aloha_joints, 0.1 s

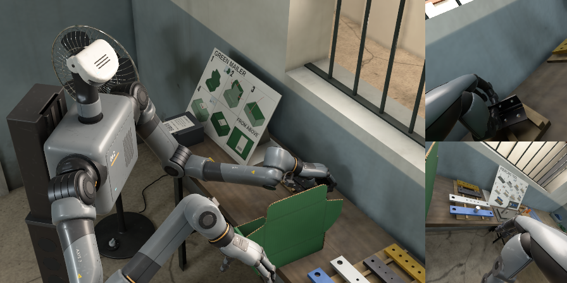R joints 22 51 -8 129 42 -97 40, 541 -264 229, 0 0 -100, 100 0 0, 96, tips 17 -13 122, 29 106 123, 6 107 125, -18 107 121. L joints 22 9 -8 84 -21 -56 48, 711 270 58, 36 4 -93, -84 -42 -34, 0, tips 17 -40 106, 25 -53 107, 6 -45 63, -14 -43 56. Torso joints 681. Base. Camera 692 -1267 1414, -18 77 -61, 98 22 -1
[0.382, 0.163, -0.140, 1.460, -0.364, -0.973, 0.842, 0.00, 0.017, -0.040, 0.106, 0.025, -0.053, 0.107, 0.006, -0.045, 0.063, -0.014, -0.043, 0.056, 0.391, 0.884, -0.140, 2.251, 0.740, -1.698, 0.691, 1.00, 0.017, -0.013, 0.122, 0.029, 0.106, 0.123, 0.006, 0.107, 0.125, -0.018, 0.107, 0.121, 0.681, 0.000, 0.000, 0.000]

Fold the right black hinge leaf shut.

[0.436, 0.162, -0.195, 1.385, -0.482, -1.079, 1.039, 0.00, 0.019, -0.052, 0.100, 0.024, -0.042, 0.099, 0.006, -0.045, 0.063, -0.013, -0.043, 0.056, 0.392, 0.884, -0.140, 2.250, 0.741, -1.699, 0.691, 1.00, 0.017, -0.013, 0.122, 0.029, 0.106, 0.124, 0.006, 0.107, 0.125, -0.018, 0.107, 0.121, 0.680, 0.000, 0.000, 0.000]
